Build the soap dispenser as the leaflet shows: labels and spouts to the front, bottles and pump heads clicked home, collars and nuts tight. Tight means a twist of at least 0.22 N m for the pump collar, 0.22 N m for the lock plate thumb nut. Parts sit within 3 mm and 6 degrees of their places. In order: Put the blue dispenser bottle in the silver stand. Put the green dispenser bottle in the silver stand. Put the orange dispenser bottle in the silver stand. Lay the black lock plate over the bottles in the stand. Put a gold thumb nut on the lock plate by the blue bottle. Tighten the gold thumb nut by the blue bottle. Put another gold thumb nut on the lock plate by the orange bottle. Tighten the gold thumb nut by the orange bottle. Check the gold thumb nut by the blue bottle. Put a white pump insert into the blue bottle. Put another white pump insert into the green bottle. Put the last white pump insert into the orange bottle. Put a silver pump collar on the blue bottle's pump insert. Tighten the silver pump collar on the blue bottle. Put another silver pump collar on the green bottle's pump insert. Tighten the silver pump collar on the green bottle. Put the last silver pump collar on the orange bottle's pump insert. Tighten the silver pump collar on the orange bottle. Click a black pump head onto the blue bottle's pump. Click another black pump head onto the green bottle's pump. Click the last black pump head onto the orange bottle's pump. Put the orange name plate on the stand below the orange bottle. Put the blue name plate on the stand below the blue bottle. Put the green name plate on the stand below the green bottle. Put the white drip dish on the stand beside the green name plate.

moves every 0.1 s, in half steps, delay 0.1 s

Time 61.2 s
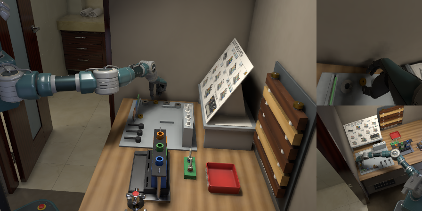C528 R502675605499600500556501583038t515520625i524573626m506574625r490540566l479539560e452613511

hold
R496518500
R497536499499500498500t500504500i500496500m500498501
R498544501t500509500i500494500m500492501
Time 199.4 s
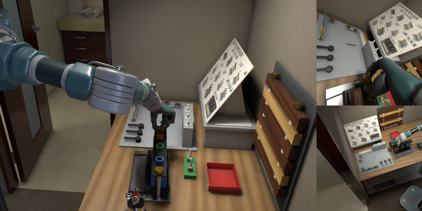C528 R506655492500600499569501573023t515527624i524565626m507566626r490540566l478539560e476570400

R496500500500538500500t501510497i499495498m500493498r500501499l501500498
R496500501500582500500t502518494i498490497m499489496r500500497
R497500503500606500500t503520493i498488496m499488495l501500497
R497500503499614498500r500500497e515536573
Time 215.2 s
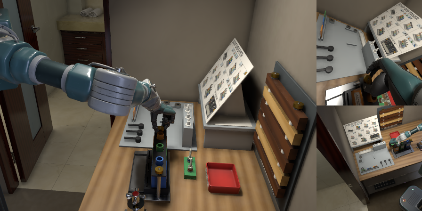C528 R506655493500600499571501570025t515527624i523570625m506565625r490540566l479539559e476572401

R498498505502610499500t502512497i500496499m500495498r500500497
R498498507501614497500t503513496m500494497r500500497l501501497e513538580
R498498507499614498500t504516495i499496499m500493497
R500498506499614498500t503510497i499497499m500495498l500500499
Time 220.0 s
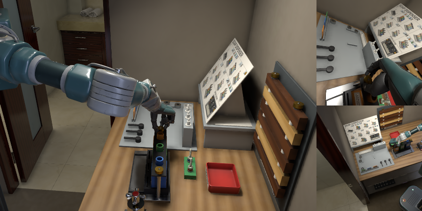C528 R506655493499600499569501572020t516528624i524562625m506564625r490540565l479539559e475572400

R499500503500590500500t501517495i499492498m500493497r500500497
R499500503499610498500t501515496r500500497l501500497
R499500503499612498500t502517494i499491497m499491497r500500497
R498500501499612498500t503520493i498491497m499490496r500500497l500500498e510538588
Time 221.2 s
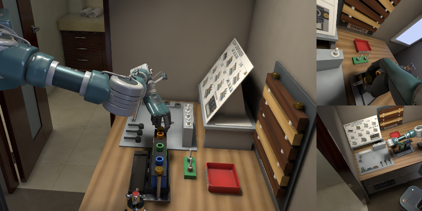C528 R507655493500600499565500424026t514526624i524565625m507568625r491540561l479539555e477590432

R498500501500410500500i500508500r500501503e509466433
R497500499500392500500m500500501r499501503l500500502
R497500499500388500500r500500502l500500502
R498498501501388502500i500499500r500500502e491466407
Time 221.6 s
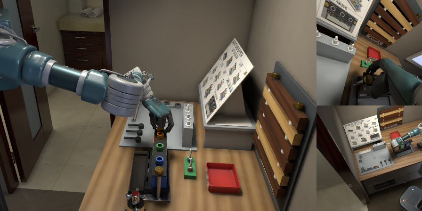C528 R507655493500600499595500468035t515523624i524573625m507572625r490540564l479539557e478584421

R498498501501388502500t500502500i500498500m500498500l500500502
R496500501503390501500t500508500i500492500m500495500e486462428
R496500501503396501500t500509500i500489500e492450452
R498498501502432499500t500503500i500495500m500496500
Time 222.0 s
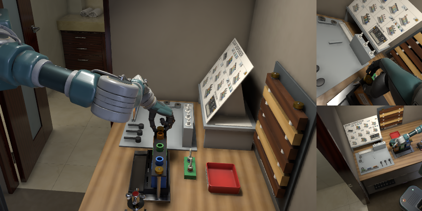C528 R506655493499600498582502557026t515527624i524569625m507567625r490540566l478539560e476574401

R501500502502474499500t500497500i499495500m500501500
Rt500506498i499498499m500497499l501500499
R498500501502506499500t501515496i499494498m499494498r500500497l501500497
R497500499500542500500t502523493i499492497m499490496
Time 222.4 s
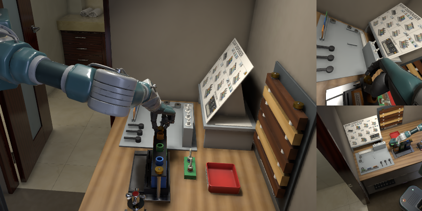C528 R506655493499600499569501573022t516527624i523563625m507565625r490540566l479539559e476572400

R498500501500586500500i499492497r500500497l501500497
R499500503499608498500t501518495r500500497l501500497
R499500503499612498500t500515495i499493498m500492497e514538576
R499500503499612498500t501518495i499492498m500491497r500500497l500500498
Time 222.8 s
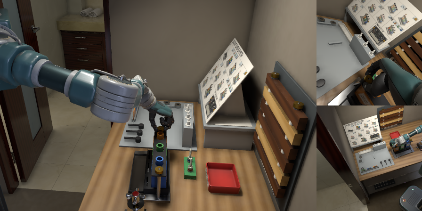C528 R506655493499600500598501519019t515530624i524562624m506565625r491540561l480539555e477581411

R499500503499614498500t502515495i499494498m500492497l500500498e508532593
R498500501499614498500t501506499i499498499m500497499r499500500l501500500
R496500501497608499500t501500500i500501500m499500500r500500502l500500501
R494500502498570501500t501499500i500502500m500501500
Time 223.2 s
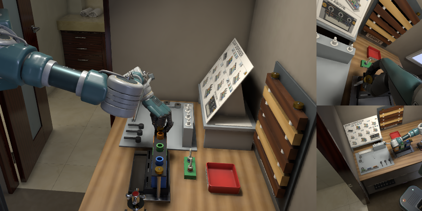C528 R507655493500600500585500448019t514529624i524562624m506565625r490540559l479539554e478587425

R494500502498526501500t501498500i500502500m500502500l500500501
R494500500500504500500t501497500i500502500
R494500500500496500500t500496500i500504500m500503500
R496500501500458500500i500504500m500503500e506482472
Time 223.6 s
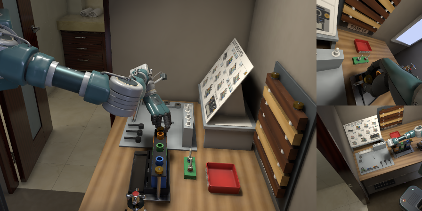C528 R507655493500600499565499424025t515527624i524565625m506568625r491540561l479539555e477590432

R498500501500414500500i500503500m499504500
R499498498500392500500i500502500
R497498499500388500500e498464409
R498500501500388500500t500499500m500499500
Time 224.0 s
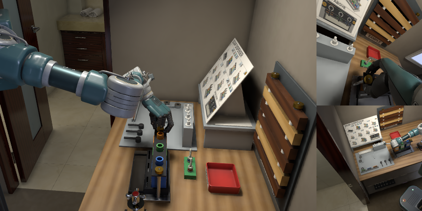C528 R507655493500600499597500477031t515524624i524569625m505572625r491540561l479539555e478583416

R496500501501388502500t500501501i500501501m501499501r499500505l500500504e487464415
R496500501501390502500t500504501i500495501m501494501
R496500501501394502500t500502500i500499501m501498500e492454450
R500500500502428499500t501512497i499495499m500495498r500501499l500500499e497460475
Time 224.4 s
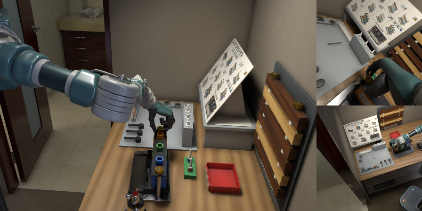C528 R506655493499600498583502555027t516526625i524568626m506568625r490540566l479539559e476574402

R502500499504470499500t501520494i499491498m500491497r500500497l500500497
R500500500502494499500t502524493i499489497m499489497l501500497
R501500502500504500500t501522493r500500497l501501497
R501500502500540500500m500490497r500500497
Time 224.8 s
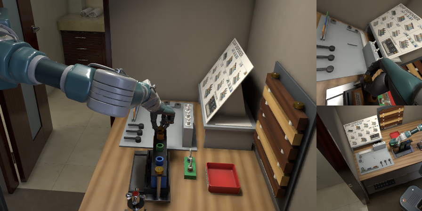C528 R506655493500600499568501573019t516530624i524563625m506565624r490540564l479539557e475572400

R501500502500584500500l500501498
R501500502500608500500m500490496r500500497l500500498
R501500502499614498500l500500498e513542574
R499500503499616498500
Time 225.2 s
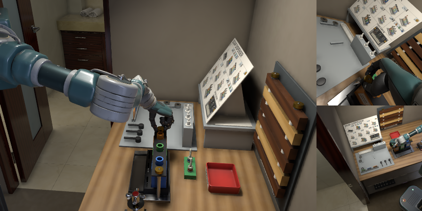C528 R506655493499600499595502532019t516530624i524563625m507566625r490540560l479540554e476579406

R499500503499616498500t502518494i499494498m500491497r500500498l500500498e508536595
R499500503499616498500t501508498i499498499m500496499r500500499l500501500
R498500501499612498500t501500500i500501500m500499500r500500501l500500501
R496500501497576499500t502499500m500501500
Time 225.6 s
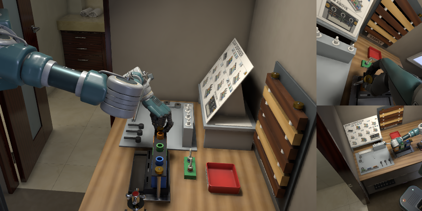C528 R507655493500600500581500442020t513530624i524563624m507567625r490540558l478541552e478589429

R494500500498532501500t503498500i500502500
Rt502498500i500502500m500501500
R495500498500502500500t501495500i500505500m500503500
R496500501t500495500i500506500m500505500r500500502l500500502
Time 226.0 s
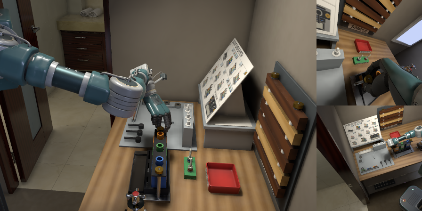C528 R507655493500600500566500425024t515528624i524566625m507568625r490540560l478540553e477590432

Rm500506500r500500504
R499500503500498500500r500500504
R500500500500464500500i499502501m499503501r500501503l500500502e506480472
R497500499500418500500r500500502
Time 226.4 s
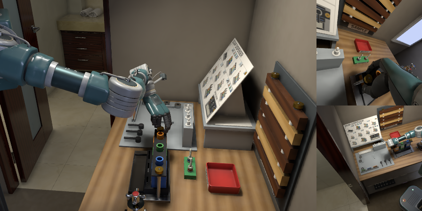C528 R507655494500600499566500425034t515523624i524571625m507573625r490540563l478540555e477591432

R497500499500394500500r500500502
R497500499500388500500l500500502e499462408
R498500501500388500500i500499500m501502501
R496500501501388502500i500498500m501500501l501499502
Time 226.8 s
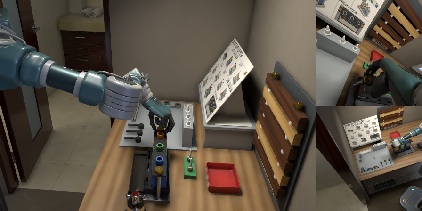C528 R507655493500600499600500495035t515523624i523572626m505574625r490540566l478540558e478581412

R496500501503388501500t500506500i501493500m501493500e485462422
R494500500503392501500i501499500m500487500l501499501e491448442
R496498500502424499500t498507499i500498499m500495498
R497498503502466499500t495511498i499499499m501493497r500500498l500500498
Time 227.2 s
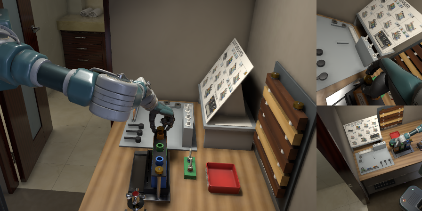C528 R506655493500600499574501567037t522520625i524569626m505575628r490540566l479539559e476573401

R496502501t497508498r500500497
Rt499508498i500498500m500495498l500500497
R497502499500534500500t499508498i500498500m500494498r500500497l501500498
R498502501500580500500t500511497i500496499m500491497l501501498
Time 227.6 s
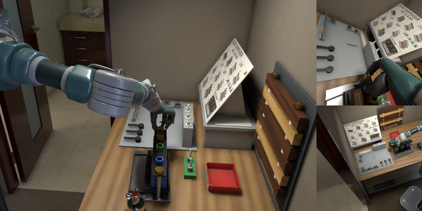C528 R506655493500600499571501571029t516527624i523567625m507574626r490540563l479539557e475574401

R498500501500606500500t501512497i500496499m499489497r500501498l500501498
R497500503500612500500t502512497i500496499r500501498e512540572
R496500506499580498500t503513497i499496499m499489497r500501498l500501498
R495500504499536498500t505514497i499495499m500489497r500501498
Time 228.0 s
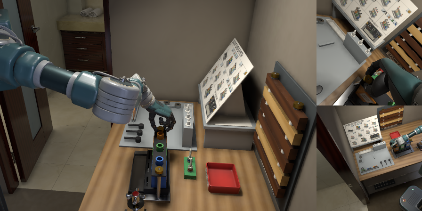C528 R507655493499600500600501506025t512529623i524564624m506574626r490541560l479540554e477582412

Rt507515496m500488497l500501498
Rt508516496i499495499m500486496r499501498
Rt508517495i499493498
R497500503500518500500t508519494m499484495
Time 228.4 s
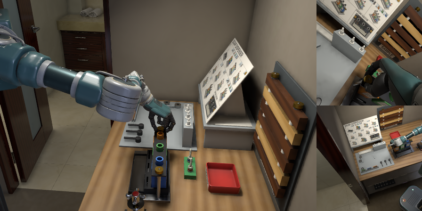C528 R506655493500600500600500498025t511529623i523564624m507574626r490542558l478541553e477582413

R498500505500540500500t508520494i499492498
R498500505498554501500t509521494m498483495e504516550
R497500503498558501500t511523492m498482494
R494500502500542500500t513524492i498493498
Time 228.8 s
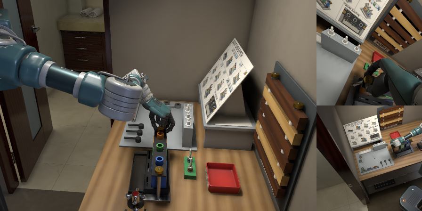C528 R507655493500600499595500470024t508529623i523562624m508575627r490542558l478541552e478586422

Rt515525491m497478492r500501499l500500499
Rt516526491i499492497m496476492
R496500500499504503500t517527490m495476491
hold
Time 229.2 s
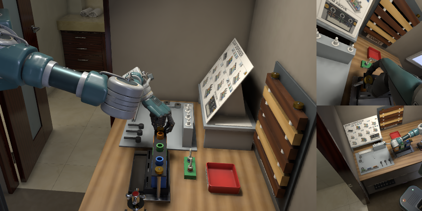C528 R507655494501600500591499459024t507530623i523562624m510577627r490543557l478541552e478586423

R494500500501506502500t518527490r500500499
R494500500501524502500i498492497m496477492
R496500501499550503500t519527489e498512541
R494500502499546503500
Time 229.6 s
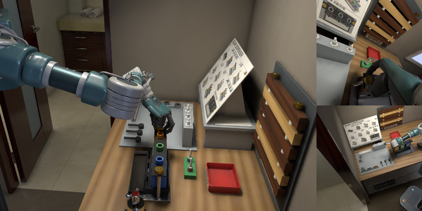C528 R507655493501600500589499454025t509529623i523561624m509578627r490543556l478541551e478587424

R494500500499524503500t520528489m496474491
R490502495499510503500t498521492m497474492
Rt492505499
Rt492502500m497479493
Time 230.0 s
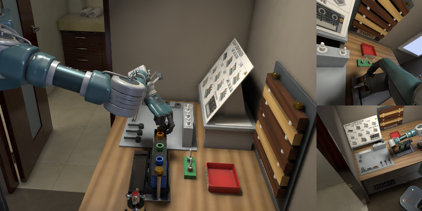C528 R509655494501600500578499438002t526550616i522558623m508576627r490543556l478541551e478588428

Rt493502499i500495498
hold
Rt494503498
hold
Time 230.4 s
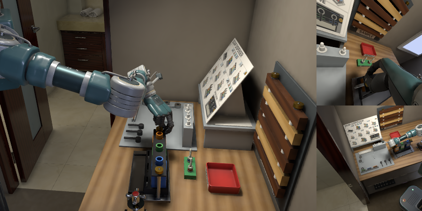C528 R508655494501600500578499437002t524549617i522558623m508575627r490543556l478541551e478588429

Rt494502500i500496499m498482493r500501499l500501499
Rt494494503i501500500m498487495r500501498l500501498
Rt493486505i501505502m499492497r500501498
Rt493480506i501508502m499495498
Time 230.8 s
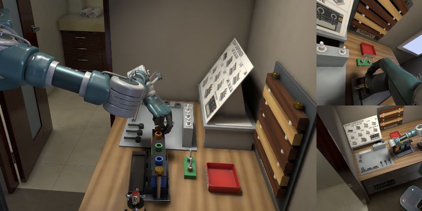C528 R508655494501600500578499437002t523549617i523559623m507572626r490543555l478542550e478588429

Rt494490503i500502500m499492497r500499502l501499502
Rt495503499i499493497m499487495r500499503l501499503
Rt496514495i498486496m499486495r500499502l501499502
hold
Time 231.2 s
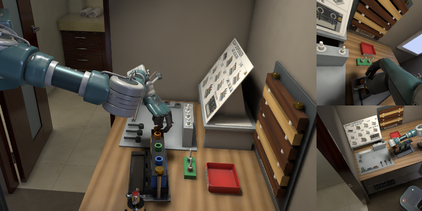C528 R507655494500600500577500436004t522544619i523561624m506563623r490543556l478541551e478588429

Ri499492498m500493498r500501499
Rl500501499
Rt497506498i500492498m500495499
Rt496501500i500495499m500498500
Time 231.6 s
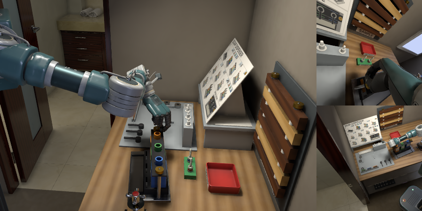C528 R507655494500600500577500436000t521548619i522558623m506557621r490543557l478541551e478588429

Rt495497502i500496500m500500502
Rt495495503i500497500m500501502
Rt495494503i500498500m500502502
Rt495491503i500501500m500503501r500499500l501499501
R494500500t494483504i500504500m500505501r500498506l501498506
R494488500t493481504m500504501r500498506
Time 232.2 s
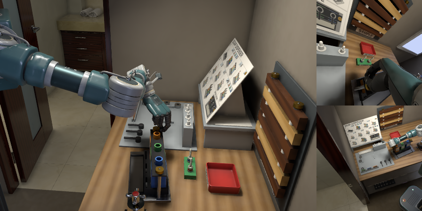C528 R507655493500600499577500436000t520545621i524558625m506558624r490543557l478541551e478588429

R494476500t493481504l500499504
R494472500t492485503r500500502l500500502
R494472500t492489501r500500502l500500502
R498482501t498499500
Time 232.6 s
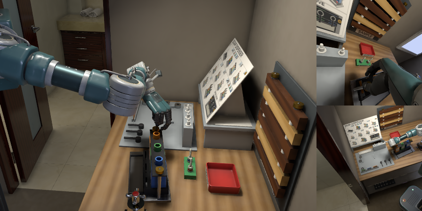C528 R507651493500600499577500436022t513525626i524561625m506562625r490541563l478540557e478586428

Rt502507499r500500502l500500502
Rt504508499
Rt503506499l500499501
R496498501500496500500t502500499i500504500m500504500r500499501
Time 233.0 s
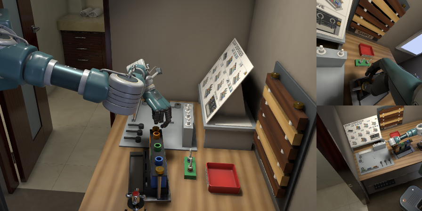C528 R507650493500600499577500436018t513529625i524561625m506562625r490541565l478540559e478586428

R494496500500476500500t501493500i500509501m500509501
R491496499500454500500t500489500i500512500m500512500r500499501l501500500e503482463
R490498497500438500500i500509500e502476448
R489498498500430500500e499476441
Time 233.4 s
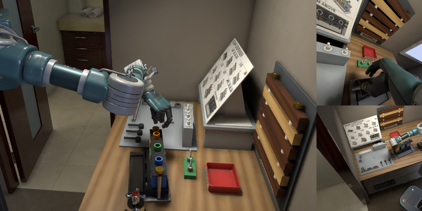C528 R506649494500600499587500451030t515524624i524570626m506570626r490540566l478539559e479584424

R489498500502428499500e494480434
R487498501502428499500e491482437
R489498500500428500500e489478438
R489498500500426500500e487476438
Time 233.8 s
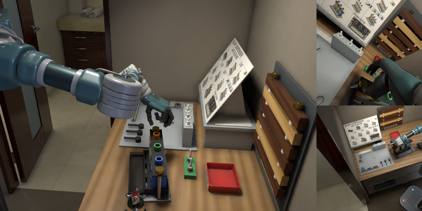C528 R504649493500600499600500509040t515520624i524574625m506574625r490540566l479539559e477578408

R489498500500426500500
R489498500500430500500
R491498499503438501500
R491498499503448501500
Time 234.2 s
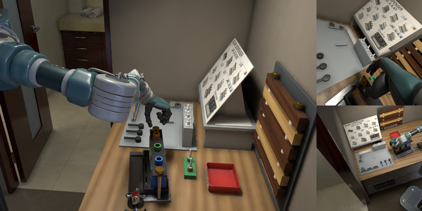C528 R502649493500600499584501554040t515520624i524574625m506574625r490540566l479539559e475575400

R496498500502470499500
R496500501
hold
hold
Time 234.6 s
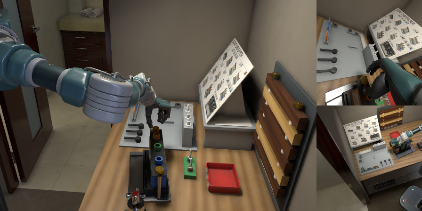C528 R502649493500600500569500573040t515520624i524574625m506574625r490540566l479539559e474573396

R496498501
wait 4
R496500500
hold
hold
hold
R497512499498500501500e502500506
R497524499t500503500i500498500m500498500e503502507
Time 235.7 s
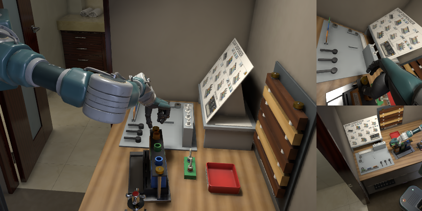C528 R501649492500600500569500572040t515520624i524574625m506574625r490540566l479539559e474573396

R498526501t500509500i500492500m500492500
R498526501t500512500i500489500m500488500
R496516501t500502500i500499500m500499500
Rt501507498i499497499m500498499r500500499l500500499
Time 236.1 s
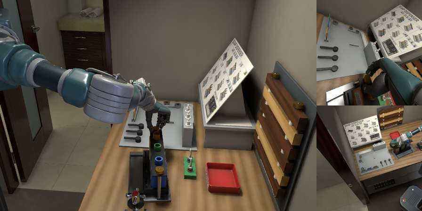C528 R502655492499600499569501573023t515529624i524567625m506566625r490540566l479539559e474575398

Rt502514495i499494498m500495497r500500497l500500497
Rt502522493i499488497m499488496
Rr500500497
Rr500500497l501501498
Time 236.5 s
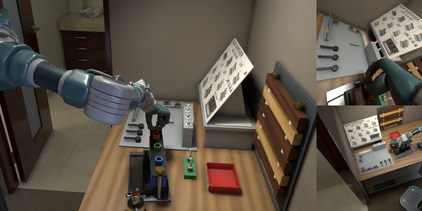C528 R501655492499600499569501573019t515531623i524565625m506566624r490540563l479539557e474575398

Rl501501498
Rr500500497l501501498
Rr500500497l500500498
hold
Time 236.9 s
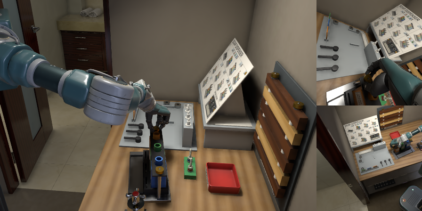C528 R501655492499600500569501572019t515531623i524565625m505565625r491540560l479540554e474575397

Rr500501498l500500498
hold
R498498501
R499496503r499501499l500501499
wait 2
R499496503499524498500t502524491i498488497m500489496r500501499l500501499
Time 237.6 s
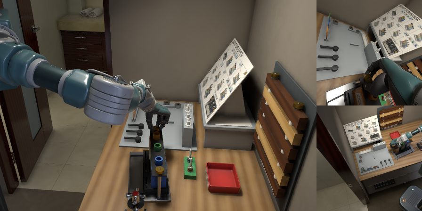C528 R502655492499600499569501572019t515531624i524565625m505565624r490542557l478541552e474575398

R499498503499548498500t502525490i498488496
R499498503500558500500t503527489i497486495m500488495r500501499
R500498500500560500500m500487495e508520531
R500498500499560498500t508527489i497487496
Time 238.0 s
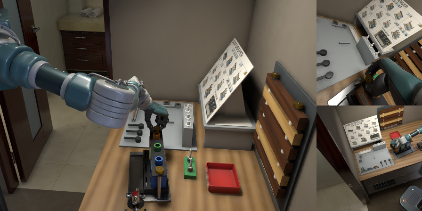C528 R501655493499600500591501541018t510531623i524564625m506565625r490542556l478542551e475580403

R500498500499556498500
R498498501499536498500t511528489r500501500
hold
R497498499498504501500t513527490
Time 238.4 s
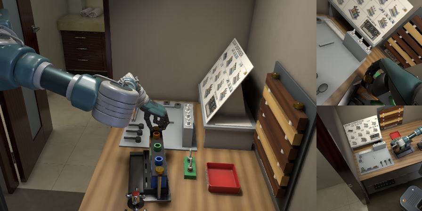C528 R502655493500600500599500516017t508532623i524563625m506564625r490543556l478542551e476583408

hold
Rt514526490i498488496m500488495
R498498501500506500500
R498498501500528500500t514525491i497489496m500490496
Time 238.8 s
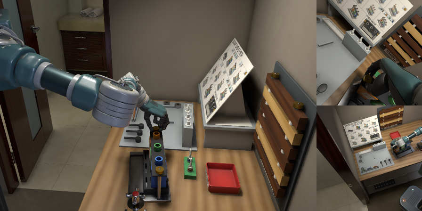C528 R502655493499600499599501514017t510531623i524563625m507564625r490543556l478542551e476583408

R498498501500548500500m499490496e506512538
R499498503499536498500t513524491
R497498503499514498500t514524491
R499498503500504500500t515525490
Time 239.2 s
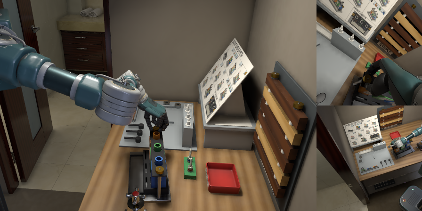C528 R502655492500600499600500492018t510531623i523564625m506564625r490543556l478542551e477585413

Rt515526490i498488496
R499498503500506500500
R499498503500528500500
R499498503500548500500t516527490i498487496m499490496
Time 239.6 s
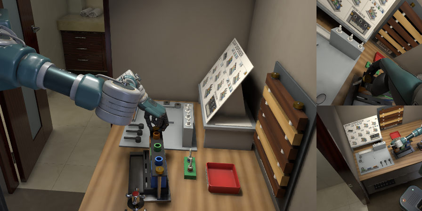C528 R502655492499600500599500483018t511531623i524564625m506563624r490543556l478542551e477586415

R497498503499538498500
R498498505
R500498504500504500500t517524490m500493497
Rt516522492i496487496m500495498
